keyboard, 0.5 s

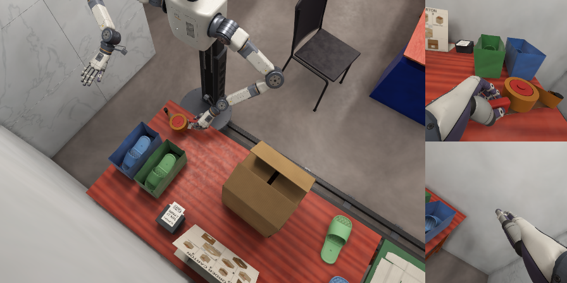R -589 1311 935, -17 95 -26, -54 -31 -78, 29, tips 56 104 74, 27 143 97, 5 153 102, -18 145 97, -40 123 85. L -122 1614 830, -64 73 24, 36 0 93, 16, tips 18 -30 124, 23 -62 126, 4 -60 125, -12 -58 121, -27 -57 109. Base. Camera 1718, -1 92 40, 100 1 0

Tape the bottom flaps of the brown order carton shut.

L> a3 r16 s4 k1 e1 x15
